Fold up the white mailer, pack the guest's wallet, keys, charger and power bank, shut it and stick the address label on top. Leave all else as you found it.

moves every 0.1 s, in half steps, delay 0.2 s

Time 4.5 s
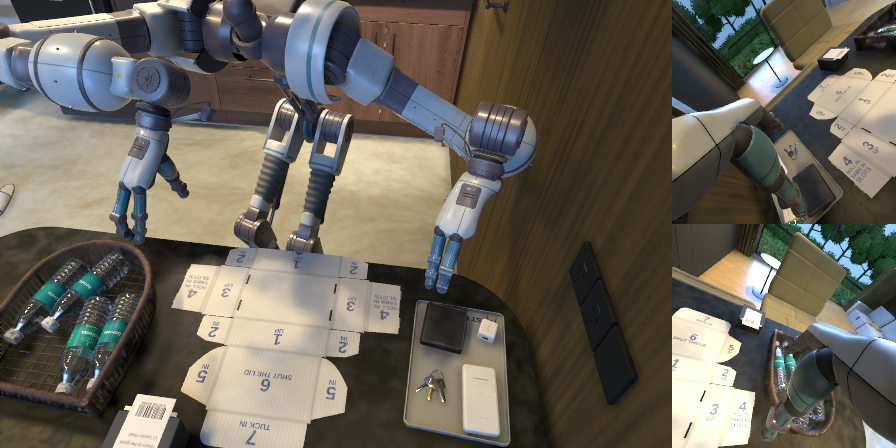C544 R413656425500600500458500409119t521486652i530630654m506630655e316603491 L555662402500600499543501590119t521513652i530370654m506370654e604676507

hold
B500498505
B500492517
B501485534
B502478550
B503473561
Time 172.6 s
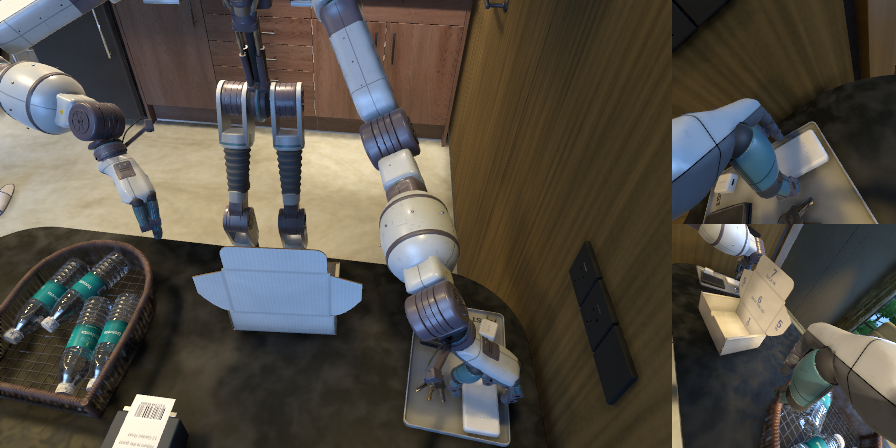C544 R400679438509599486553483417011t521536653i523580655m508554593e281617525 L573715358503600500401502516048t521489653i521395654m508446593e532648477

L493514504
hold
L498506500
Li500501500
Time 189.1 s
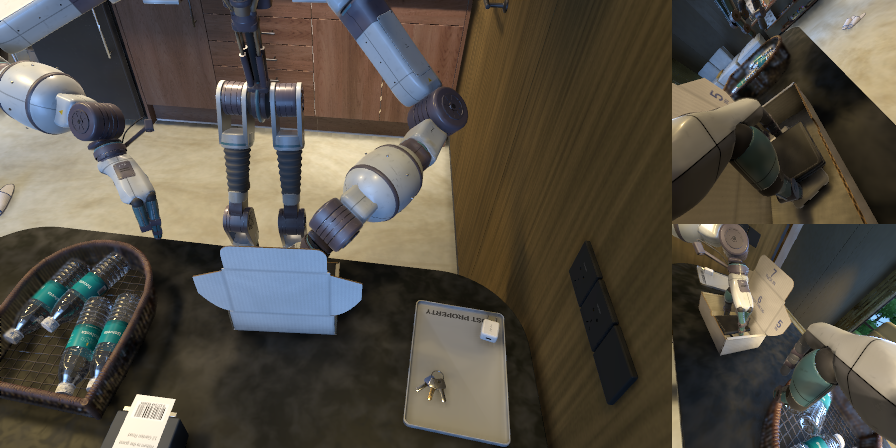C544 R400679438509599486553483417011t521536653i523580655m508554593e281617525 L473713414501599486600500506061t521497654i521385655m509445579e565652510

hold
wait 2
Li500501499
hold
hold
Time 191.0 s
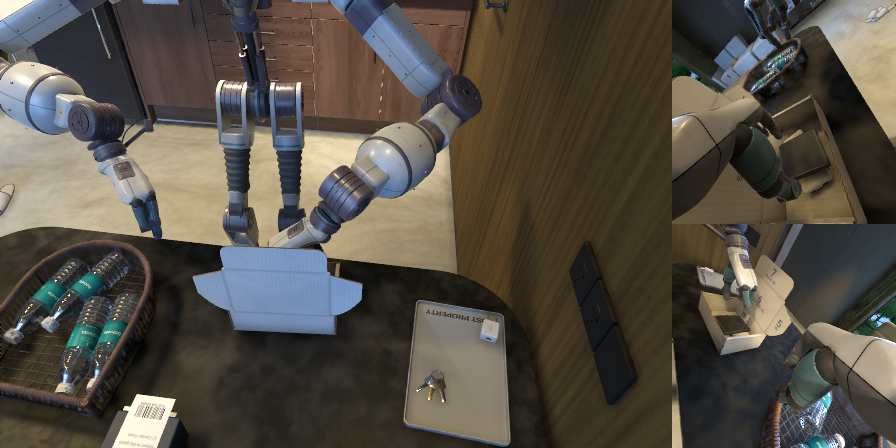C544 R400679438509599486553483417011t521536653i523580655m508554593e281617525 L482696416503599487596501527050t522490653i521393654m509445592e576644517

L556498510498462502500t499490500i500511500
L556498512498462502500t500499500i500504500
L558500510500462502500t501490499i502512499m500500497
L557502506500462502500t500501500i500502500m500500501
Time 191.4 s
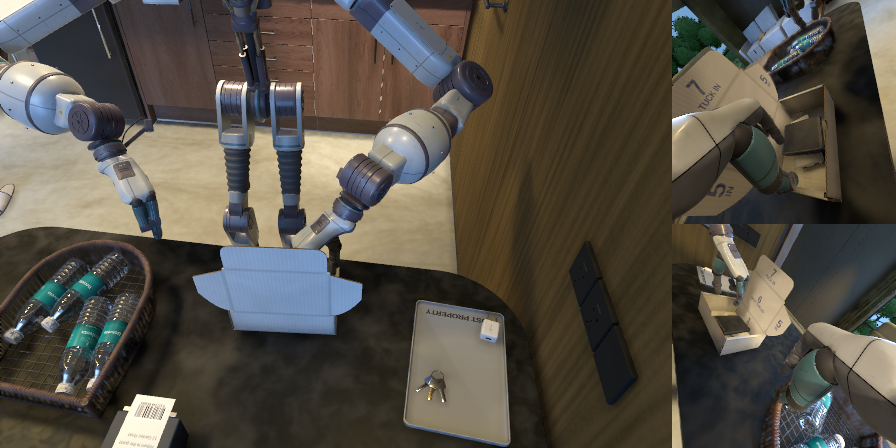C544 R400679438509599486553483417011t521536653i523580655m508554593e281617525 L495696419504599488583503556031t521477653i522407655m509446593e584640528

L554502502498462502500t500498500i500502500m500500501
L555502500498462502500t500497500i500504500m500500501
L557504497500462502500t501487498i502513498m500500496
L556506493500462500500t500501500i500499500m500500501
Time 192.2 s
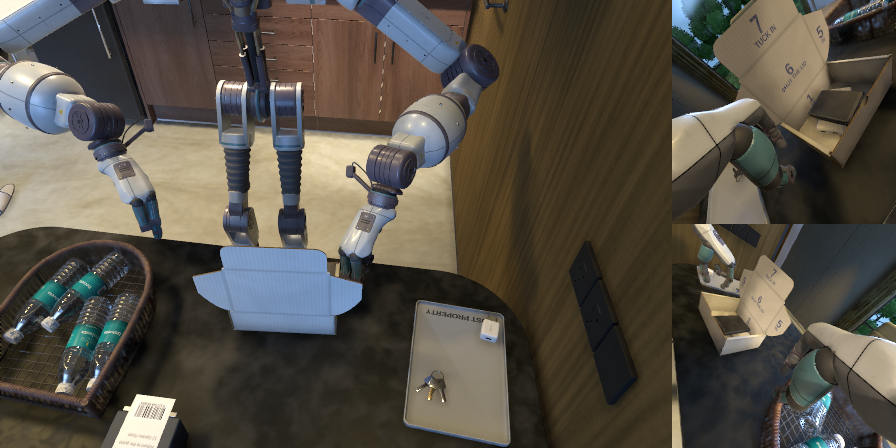C544 R400679438509599486553483417011t521536653i523580655m508554593e281617525 L518697418506599491543506590024t521473653i523412654m509446593e588640543

L556502483500462500500
L554502484500462500500
L554502484500462500500
L556500483500462500500
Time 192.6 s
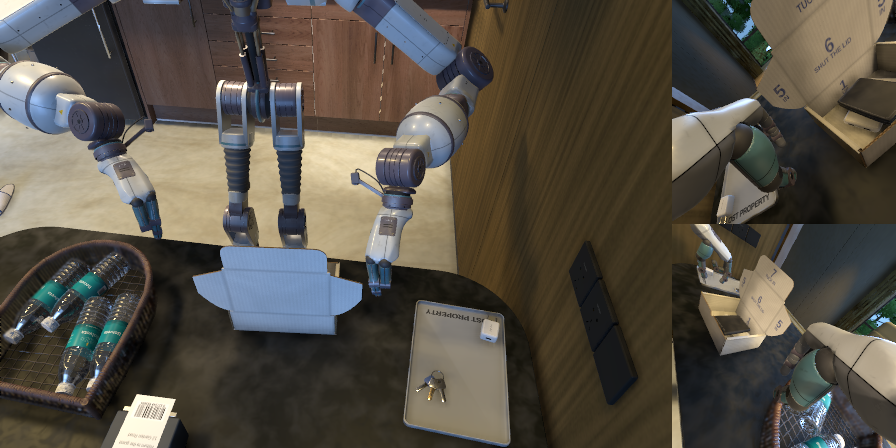C544 R400679438509599486553483417011t521536653i523580655m508554593e281617525 L530697415506600492516507598025t521474653i522411654m509446593e586644547

L555498481500462500500
L553498482500462500500
L553496480500462500500e481522488
L553496480500462500500e480520484
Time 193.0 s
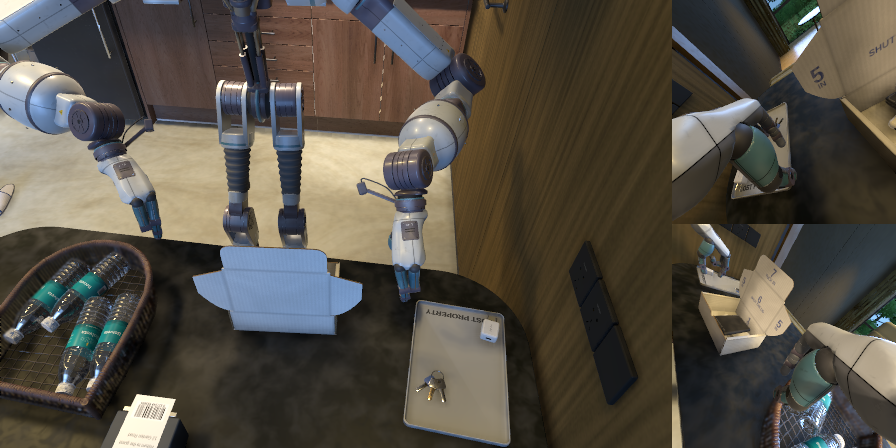C544 R400679438509599486553483417011t521536653i523580655m508554593e281617525 L542697412506600494488507599025t521474653i522411654m509446593e581650547

L553496480500462500500e478522483
L553498482500462502500e475522479
L553496482500462502500e476520477
L555496479500462500500
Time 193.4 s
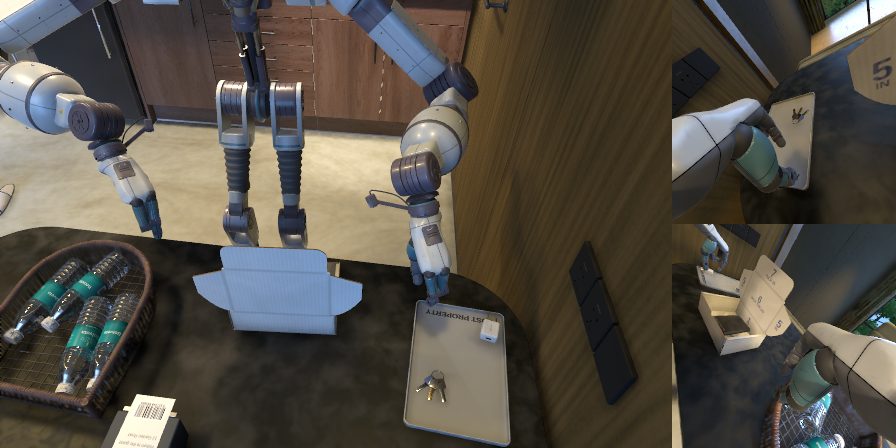C544 R400679438509599486553483417011t521536653i523580655m508554593e281617525 L554696408506600496461506592025t521474653i522411654m509446593e577654544

L555496479500462500500
L553496480500462500500
L553496480502462500500
L553498480502462502500
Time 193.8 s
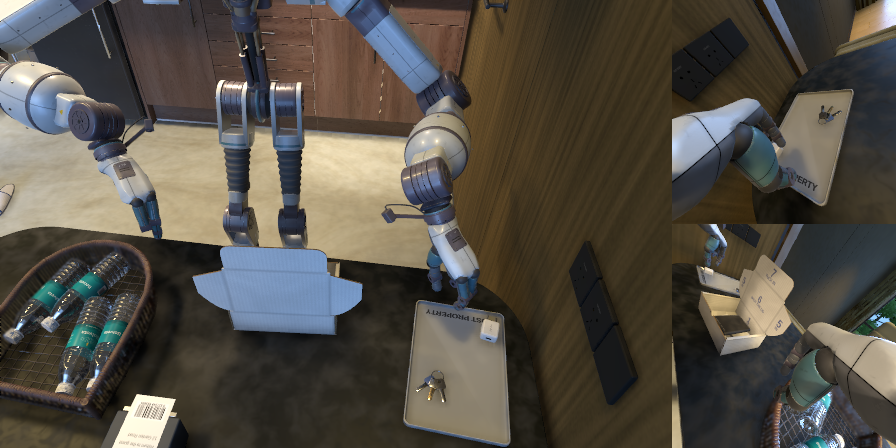C544 R400679438509599486553483417011t521536653i523580655m508554593e281617525 L566695405505600497437505577025t521474653i522411654m509446593e572658538

L553496480500462502500
L553498480500462500500
L553504480500462500500e479500453
L549516481500464502500
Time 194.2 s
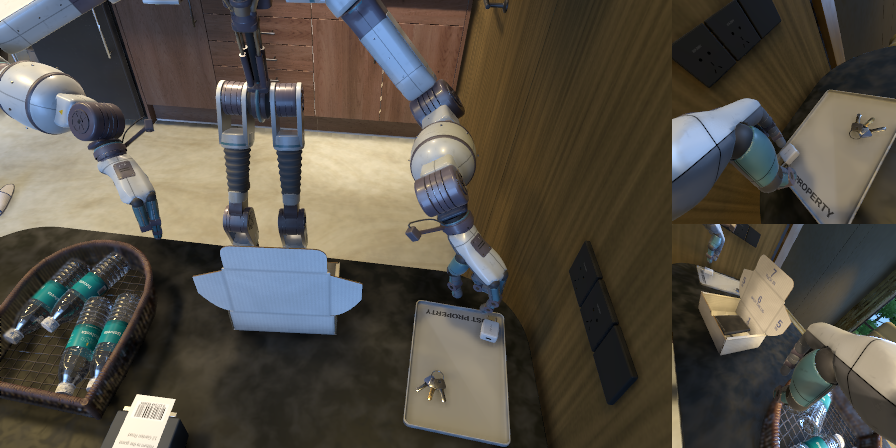C544 R400679438509599486553483417011t521536653i523580655m508554593e281617525 L577695401503600498417503556025t521474653i522411654m509446593e567660530

L538542485502474500500
L521564491502484500500
L505550497
L500520500
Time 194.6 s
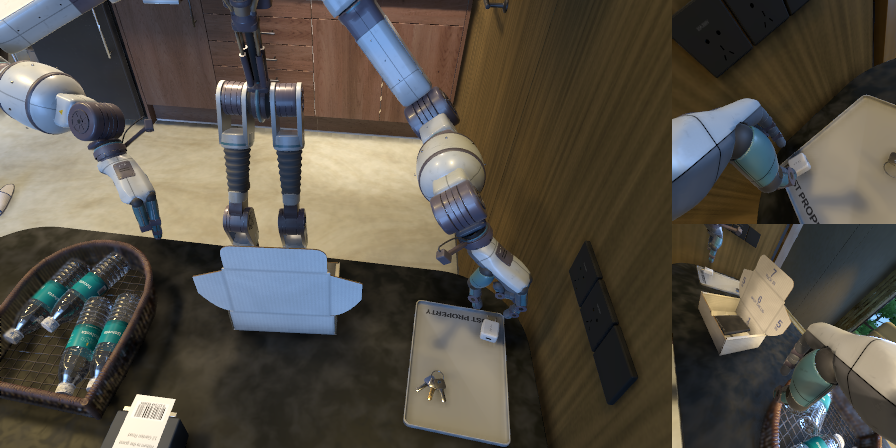C544 R400679438509599486553483417011t521536653i523580655m508554593e281617525 L587701398502600500407502536025t521474653i522411654m509446593e562661523

hold
hold
L500526498500498500500
L501546496
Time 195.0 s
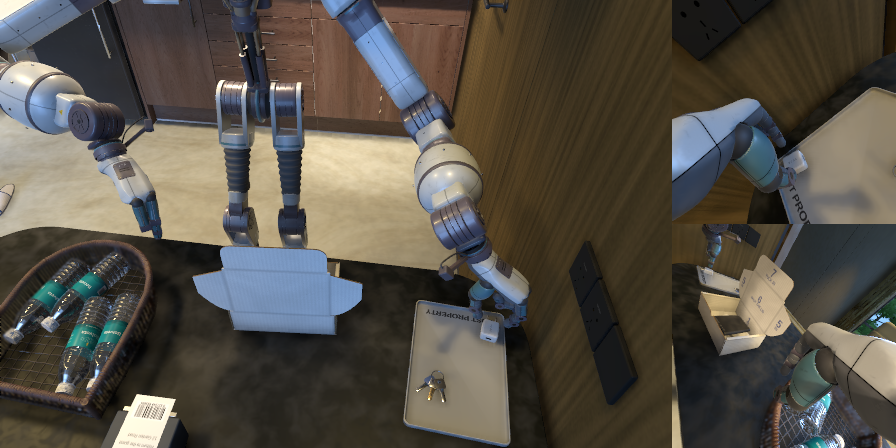C544 R400679438509599486553483417011t521536653i523580655m508554593e281616525 L587705398502600500406502535025t521474653i522411654m509446593e562662523

L496544499
L490524502
L489518505
L491520504
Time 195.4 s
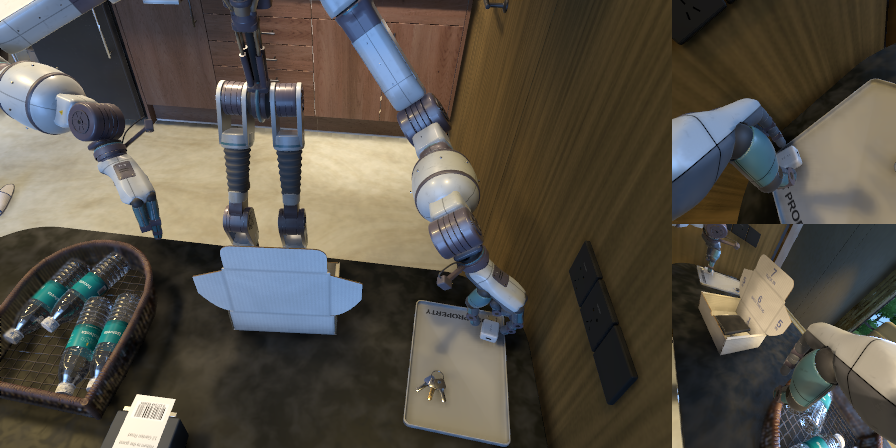C544 R400679438509599486553483417011t521536653i523580655m508554593e281617525 L586712397502600500406502534025t521474653i522411654m509446593e559664523

L496514501
hold
hold
Lt500498500
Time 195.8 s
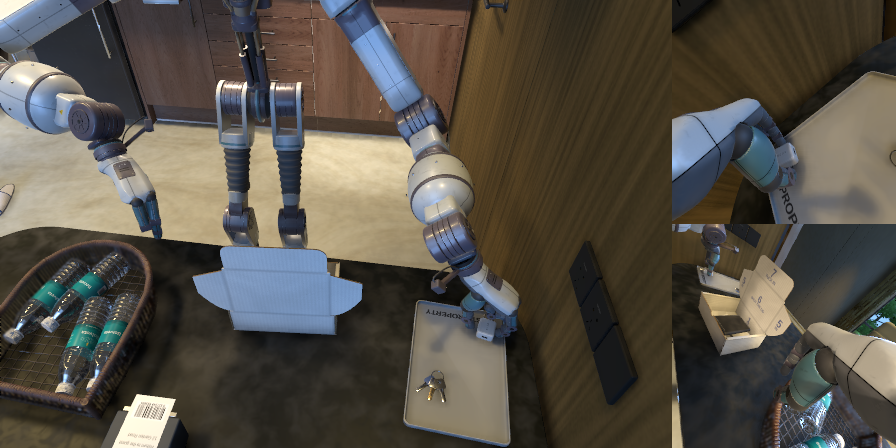C544 R400679438509599486553483417011t521536653i523580655m508554593e281617525 L585716398502600500406502534025t521474653i522410654m509446593e558665524

Lt500495500i500504500
Lt500495500
Lt500495500
Lt500496500i500504500
Lt500501500
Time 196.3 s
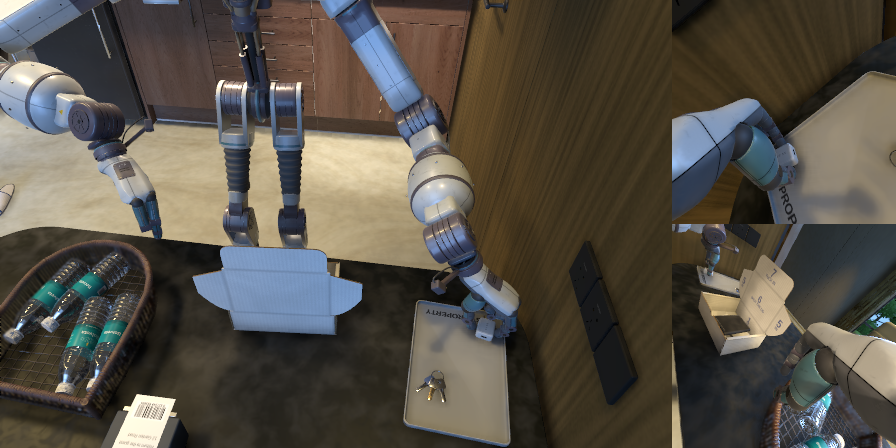C544 R400679438509599486553483417011t521536653i523580655m508554593e281617525 L585716398502600500406502534019t521469653i522413654m509446593e558665524

Lt500496499i500505499m500500499
Lt501489497i502510497m500501496
Lt501482495i502515496
Lm500500496
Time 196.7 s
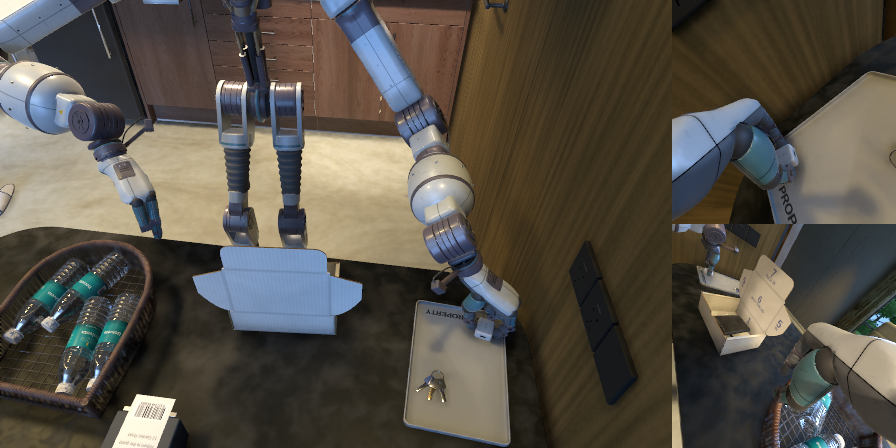C544 R400679438509599486553483417011t521536653i523580655m508554593e281617525 L585716398502600500406502534017t521468653i523416654m509446592e558665524

Lm500500496
Lt502484496i502515496m500500496
Lm500500496
L500498500m500500496
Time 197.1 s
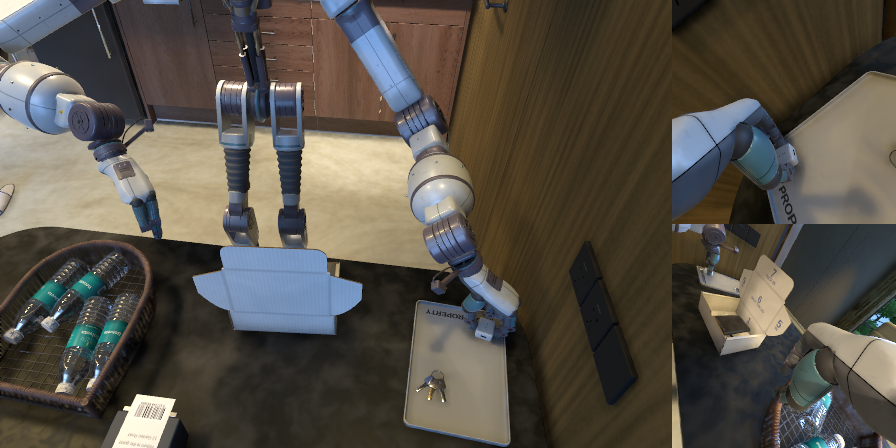C544 R400679438509599486553483417011t521536653i523580655m508554593e281617525 L585716398502600500406502534015t521466652i523416654m509446586e558665524

L500482500e510492500
L498460500m500500496e516488500
L490428502500502500500
L476412510500508500500
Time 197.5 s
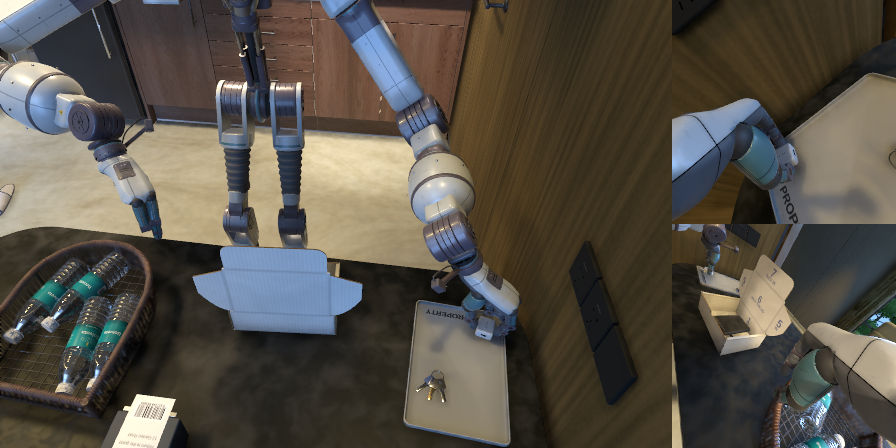C544 R400679438509599486553483417011t521536653i523580655m508554593e281617525 L585712398502600499406502534015t521466652i523416654m509446582e560663524

L445426519500520500500m500498498
L412458530502530502500
L395480536502536502500e514504544
L391488537502540502500e516502544
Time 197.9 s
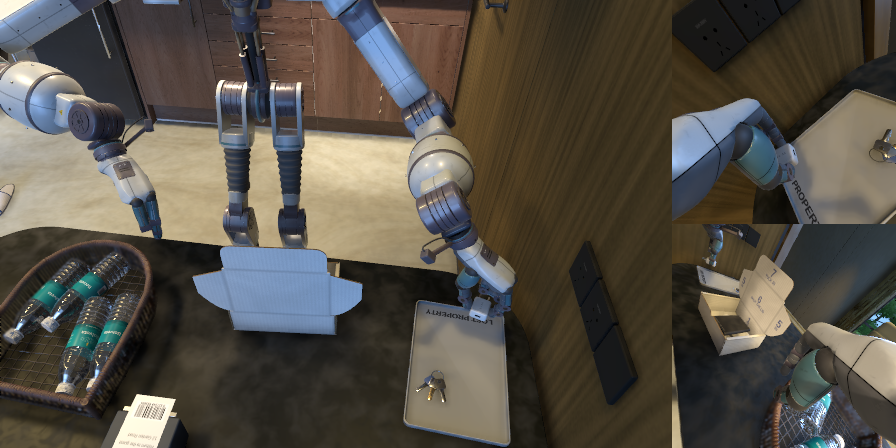C544 R400679438509599486553483417011t521536653i523580655m508554593e281617525 L574697401502600499411503546016t521466652i523416654m509444579e563663528

L391492537502540502500e511504541
L391496537502538502500e506506536
L391492537500538502500e507504529
L390492537503540503500e505502523
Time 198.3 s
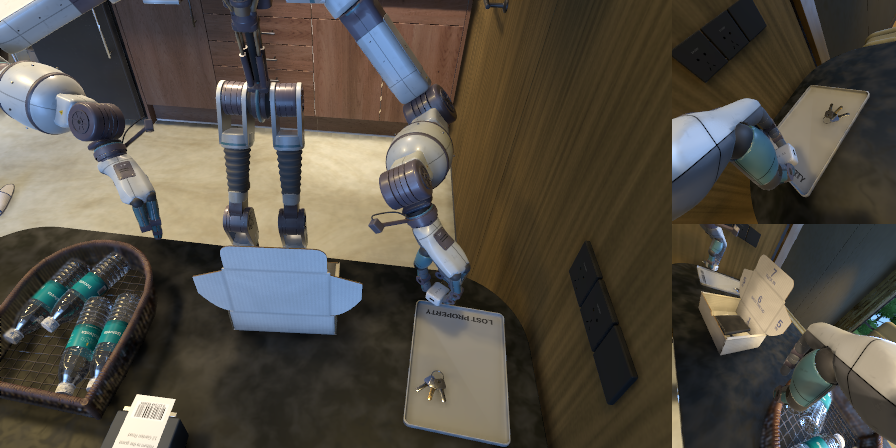C544 R400679438509599486553483417011t521536653i523580655m508554593e281617525 L551695409503600499427503568016t521466652i523416654m509444579e565663536

L389494535503540503500e504502518
L390488531500540502500e500500508
L388492530502538502500e496504501
L386488524503538503500e492504492
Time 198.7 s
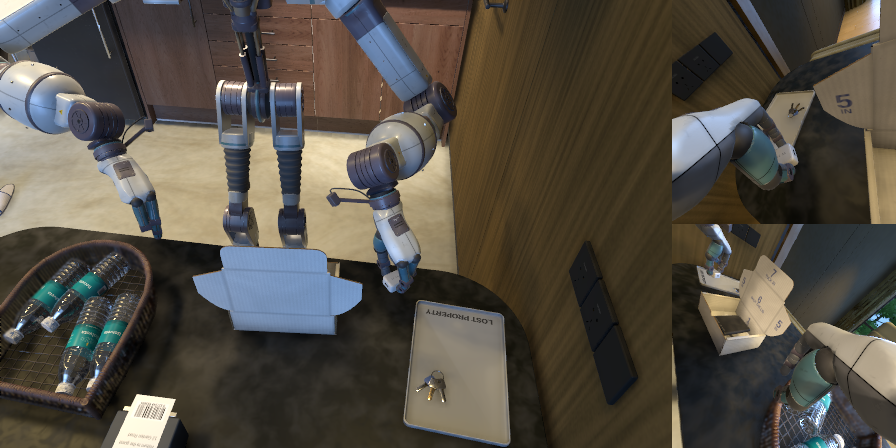C544 R400679438509599486553483417011t521536653i523580655m508554593e281616525 L528693416502600499449502586016t521466652i523416654m509444579e566664540

L387490515501540504500e487506480
L386492505501540504500e481508471
L386500493502540502500e472512459
L389500480500540502500e464510451
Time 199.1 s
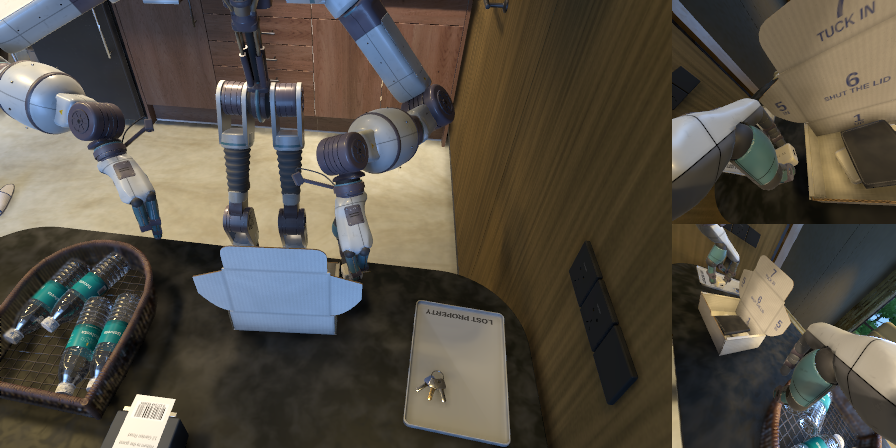C544 R400679438509599486553483417011t521536653i523580655m508554593e281617525 L504692420502600500475500597016t521466652i523416654m509444579e563665536

L397520478501536504500e463512455
L411536479501530504500
L446560488500520502500
L478576495
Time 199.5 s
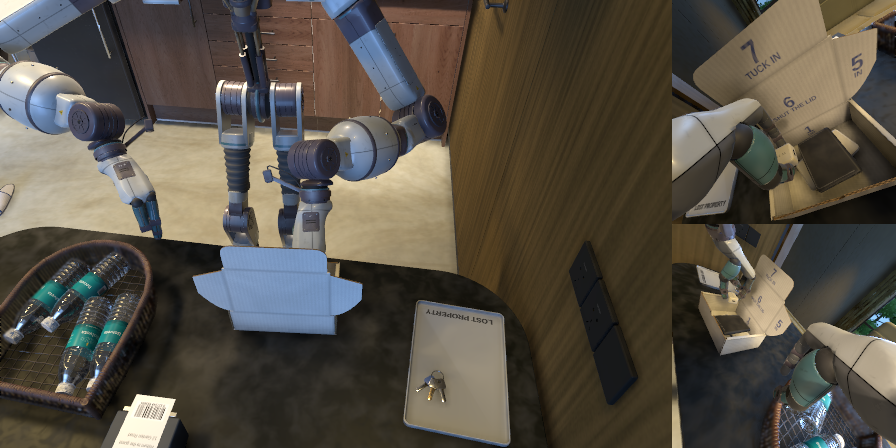C544 R400679438509599486553483417011t521536653i523580655m508554593e281617525 L483695415501600501501499600016t521466652i523416654m509444579e556668527

L496566501
L500538502
L502514500
Lt502488498i502512498
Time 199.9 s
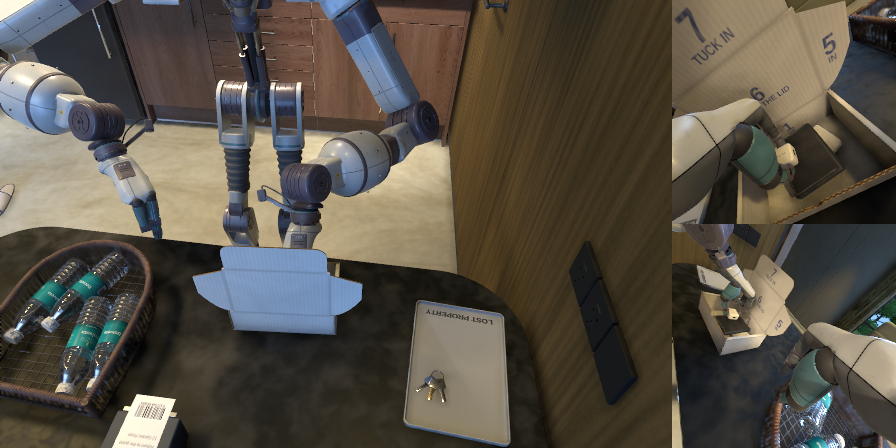C544 R400679438509599486553483417011t521536653i523580655m508554593e281617525 L480707414501600500505500600016t521466652i523416654m509444579e553670529

L500504500t500496499i500504499
Lt500500499i500499500
Lt500500499
Lt500501500i500499500
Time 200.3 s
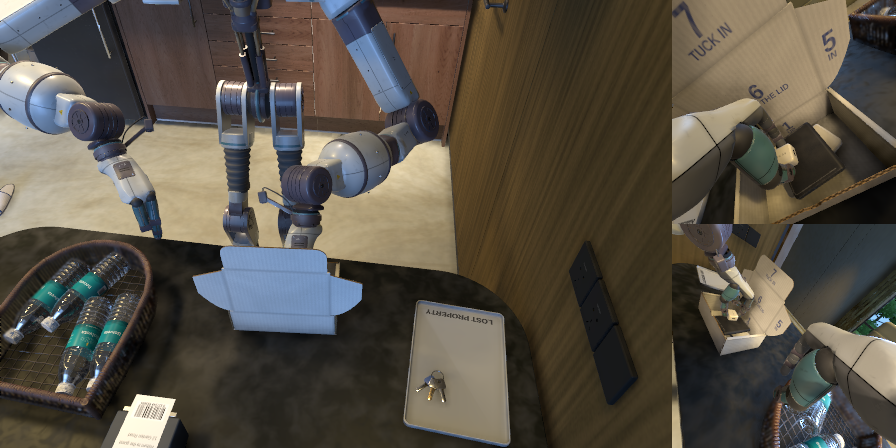C544 R400679438509599486553483417011t521536653i523580655m508554593e281617525 L480708414501600500504500600018t521468653i523415654m509444579e553671530

Li500499500
Lt500502500i500498500
Lt500501500
Lm500500501
Lt500502500m500501506
Lt500503501m500502509
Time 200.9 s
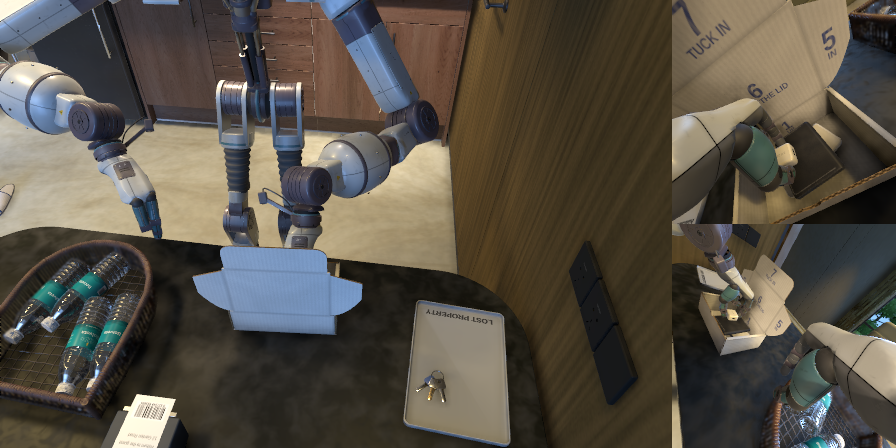C544 R400679438509599486553483417011t521536653i523580655m508554593e281617525 L480708414501600500504500600022t521470652i523412654m509444579e553671530

L500494500t500504501i499497501m500502509
L509458502500498500500t500507501i499494501m500500507
L522426505500492500500t500509500i499491500m500499505
L554436512500482500500m500500503
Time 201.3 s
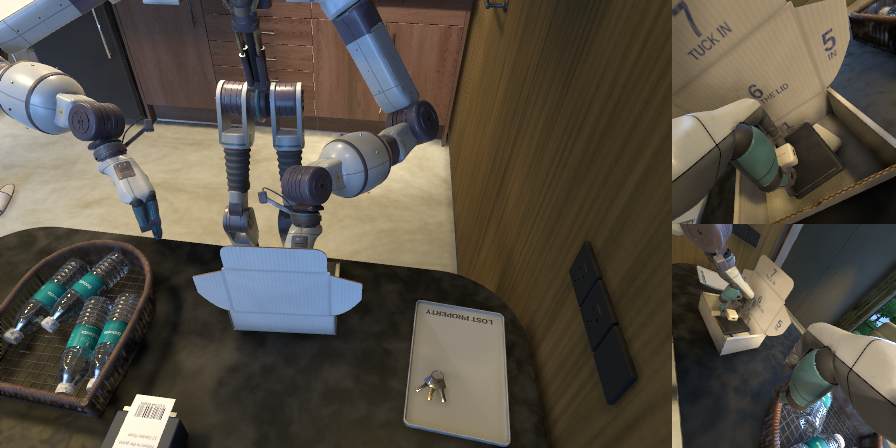C544 R400679438509599486553483417011t521536653i523580655m508554593e281617525 L481702415500600500503500600029t521476653i522408655m509446590e554670530

L584470520500472500500m500500502e538482532
L601492522500466500500e541484544
L606496515500464498500
L606504507500464498500
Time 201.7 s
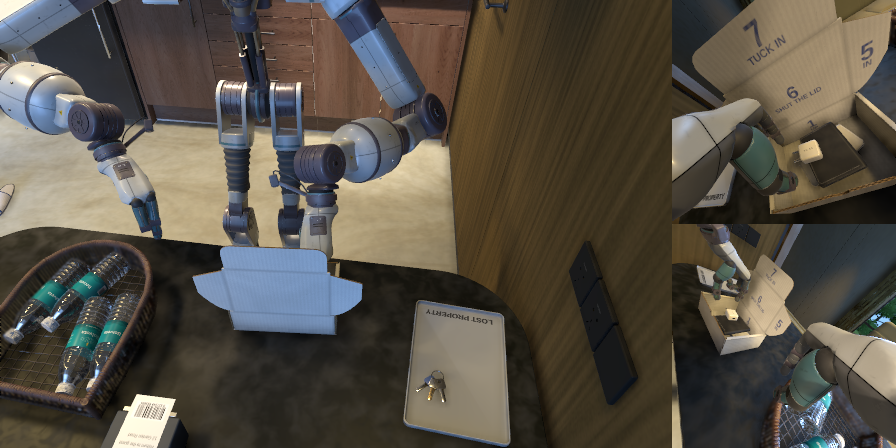C544 R400679438509599486553483417011t521536653i523580655m508554593e281616525 L496696418500600499486501599037t521482653i521402654m509446593e561666535

L605506495500464498500
L602510481502464498500
L597510468500464498500e501498494
L585508448500462498500e487502470
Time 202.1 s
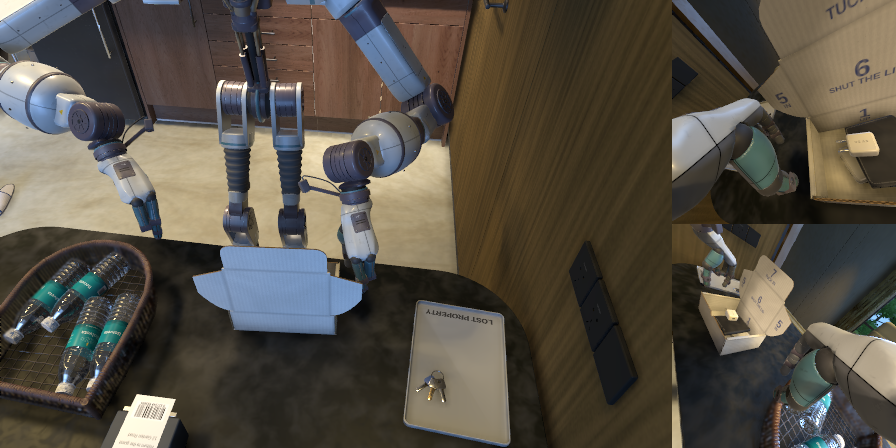C544 R400679438509599486553483417011t521536653i523580655m508554593e281617525 L518697418500600500461500592037t521482653i521402654m509446593e565665541

L573504432499462496500
L556498413499464496500
L546500405500464498500
L541496400500464498500
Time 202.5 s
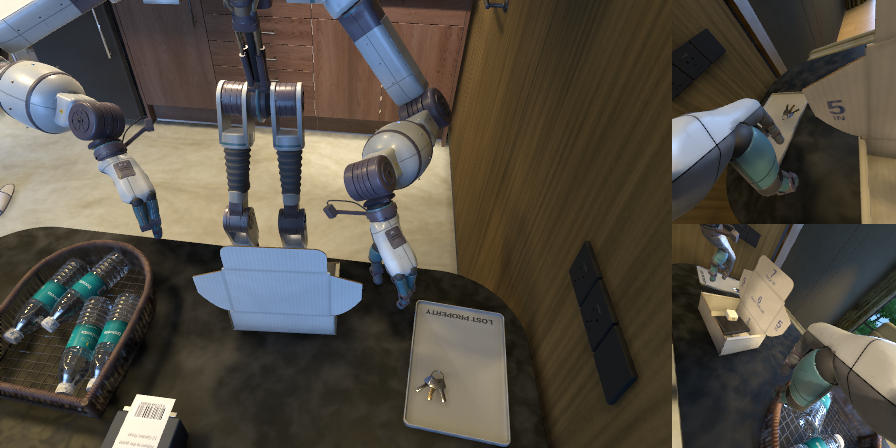C544 R400679438509599486553483417011t521536653i523580655m508554593e281617525 L535698405501600500437501578037t521482653i521402654m509446593e560666532

L541494399499466496500
L541494399497466497500e450482398
L543496400497464497500e451474400
L541504402497466497500e447470401
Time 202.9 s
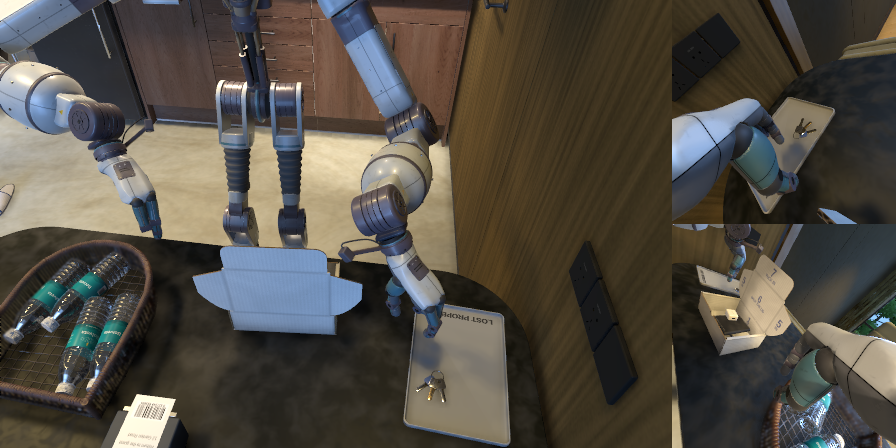C544 R400679438509599486553483417011t521536653i523580655m508554593e281617525 L544697384501600500420501559037t521482653i521402654m509446593e549665511

L535516410497470497500e446468408
L523544439498478498500
L510564471498490498500
L502550491
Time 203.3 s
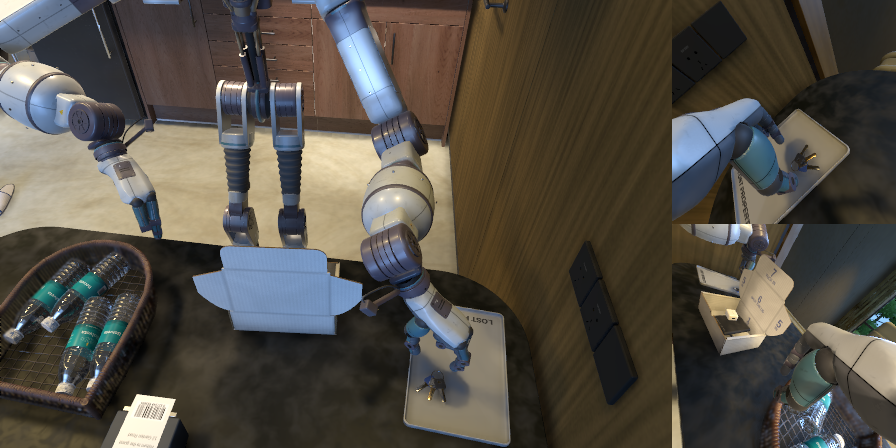C544 R399679438509599486553483417011t521536653i523580655m508554593e281617525 L552703366501600500408501540037t521482653i521402654m509446593e539659493

hold
hold
hold
hold
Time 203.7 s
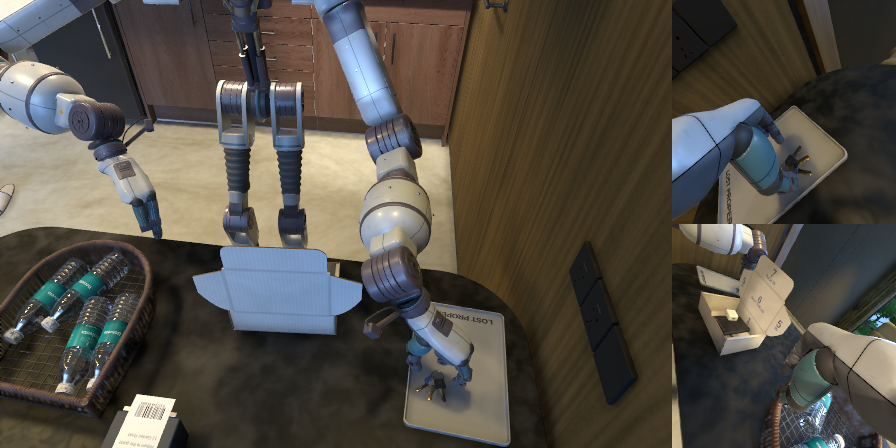C544 R400679438509599486553483417011t521536653i523580655m508554593e281616525 L552707366502600499408502540037t521482653i521402654m509446593e537660493

hold
L500500498
hold
hold
hold
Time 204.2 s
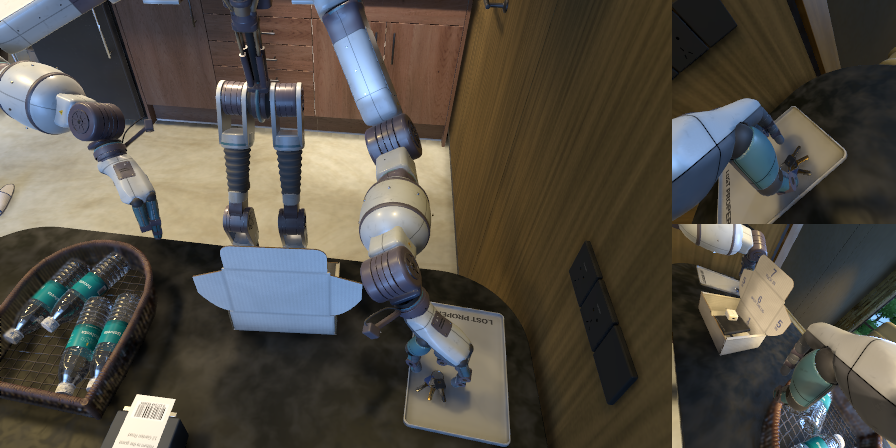C544 R400679438509599486553483417011t521536653i523580655m508554593e281617525 L552707366502600499408502540037t521482653i521402654m509446593e537660493

L502530500
L502556502
L501558504
L500534500
L500514500
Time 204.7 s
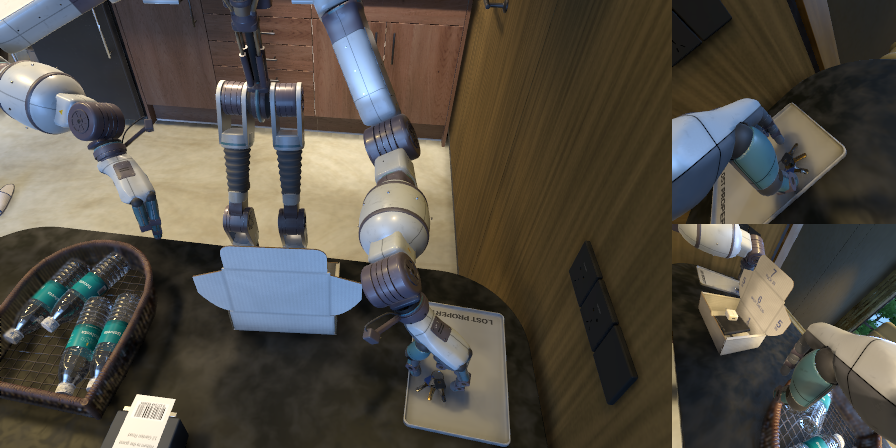C544 R400679438509599486553483417011t521536653i523580655m508554593e281617525 L552715366502600499408502540037t521482653i521402654m509446593e535661493

L498508502
Lt501500500
Lt501497500i500502500
Lt500495500i500505500
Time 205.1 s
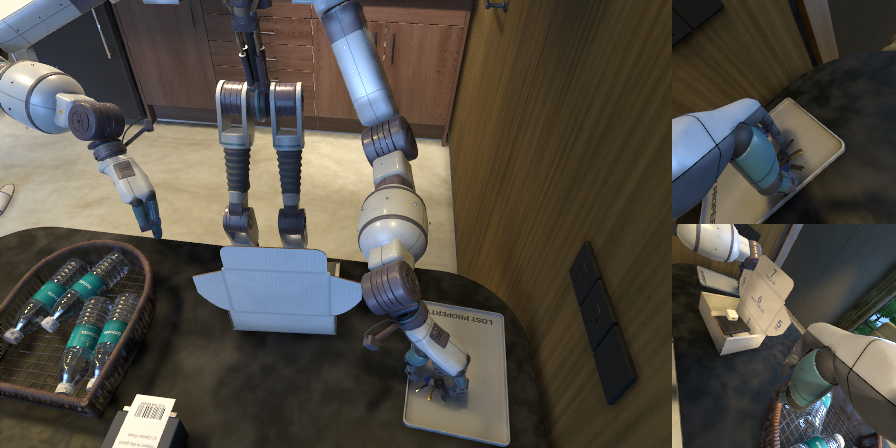C544 R400679439509599486553483417011t521536653i523580655m508554593e281617525 L552717366502600499408502540037t521481653i521402654m509446593e534661493

hold
Li501505500
Lt501496500i501505500
Lt501496500
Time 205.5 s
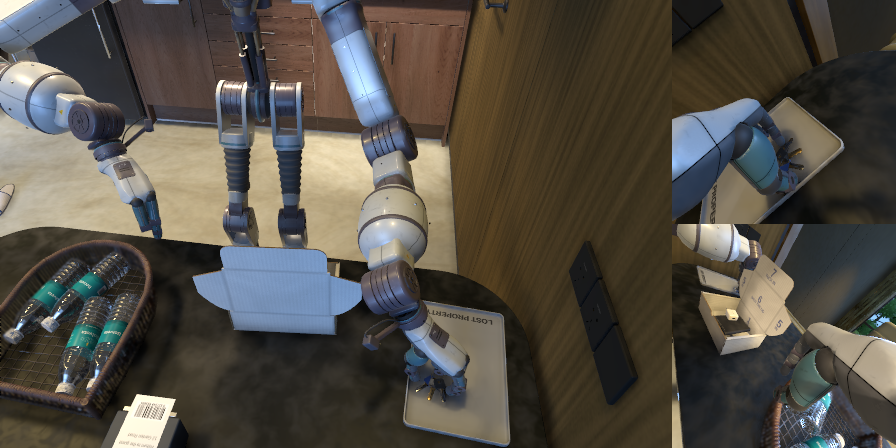C544 R399679439509599486553483417011t521536653i523580655m508554593e281617525 L552717366501600499408502540032t521479653i522407655m509446593e534661493

Lt501496500i500504500
Lt501496500i500504500
Lt500495500i500504500
Li500504500
